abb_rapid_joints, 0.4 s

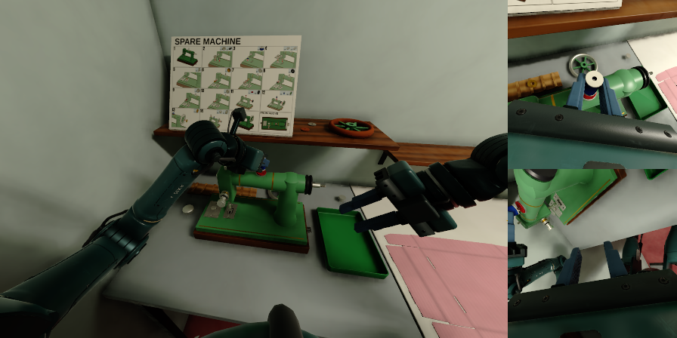R joints 47 58 -25 130 102 -85 -94, 361 -152 1077, 12 63 -77, -37 -69 -63, 37. L joints 50 21 -36 119 -144 89 26, 524 50 1088, 69 -41 -59, -51 -86 0, 22. Torso joints 401. Base. Head 8 35. Camera 116 12 1347, 81 12 -57, 14 -99 0
T_ROB_R: MoveAbsJ [46.7,57.7,-25.0,129.5,101.6,-85.4,-93.6], vmax, fine, tool0;
T_ROB_R: g_MoveTo 36.6;
T_ROB_L: MoveAbsJ [50.4,21.4,-35.9,118.9,-144.0,88.7,26.1], vmax, fine, tool0;
T_ROB_L: g_MoveTo 22.4;
Set_torso [401.5];
Set_base [0.0,0.0,0.0];
Set_head [8.1,35.0];

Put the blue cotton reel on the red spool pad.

T_ROB_L: MoveAbsJ [49.2,21.9,-36.3,119.1,-144.7,87.5,26.0], vmax, fine, tool0;
T_ROB_L: g_MoveTo 15.5;
Set_base [-0.1,-0.3,0.0];
Set_head [8.2,34.9];
